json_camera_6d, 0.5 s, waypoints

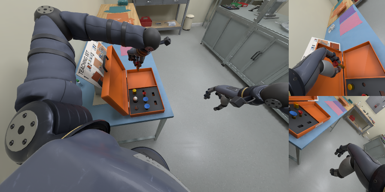R 335 32 479, -1 58 81, -22 -79 56, 52, tips 15 13 124, 24 81 125, 6 80 126, -10 40 66, -22 39 59. L -39 -179 557, -13 55 82, 47 76 -44, 7, tips 15 -36 123, 24 -58 125, 7 -58 125, -10 -43 56, -22 -42 50. Base. Head 32 54. Camera 552, 0 -58 -81
{"right": {"position": [0.335, 0.032, 0.479], "rotation": [-0.974, 0.180, -0.134, -0.224, -0.795, 0.564], "gripper": 0.052, "thumb": [0.015, 0.013, 0.124], "index": [0.024, 0.081, 0.125], "middle": [0.006, 0.080, 0.126], "ring": [-0.010, 0.040, 0.066], "little": [-0.022, 0.039, 0.059]}, "left": {"position": [-0.039, -0.179, 0.557], "rotation": [0.872, -0.332, 0.360, 0.472, 0.765, -0.438], "gripper": 0.007, "thumb": [0.015, -0.036, 0.123], "index": [0.024, -0.058, 0.125], "middle": [0.007, -0.058, 0.125], "ring": [-0.010, -0.043, 0.056], "little": [-0.022, -0.042, 0.050]}, "base": [0.000, 0.000, 0.000], "head": [0.551, 0.950]}

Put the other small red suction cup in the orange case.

{"right": {"position": [0.336, 0.032, 0.479], "rotation": [-0.974, 0.180, -0.135, -0.225, -0.795, 0.563], "gripper": 0.052, "thumb": [0.015, 0.013, 0.124], "index": [0.024, 0.081, 0.125], "middle": [0.006, 0.081, 0.126], "ring": [-0.010, 0.040, 0.065], "little": [-0.021, 0.039, 0.059]}, "left": {"position": [-0.004, -0.077, 0.603], "rotation": [0.678, -0.525, 0.514, 0.713, 0.641, -0.285], "gripper": 0.000, "thumb": [0.017, -0.048, 0.120], "index": [0.022, -0.051, 0.123], "middle": [0.007, -0.055, 0.123], "ring": [-0.010, -0.043, 0.056], "little": [-0.021, -0.042, 0.051]}, "base": [0.000, 0.000, 0.000], "head": [0.548, 0.951]}
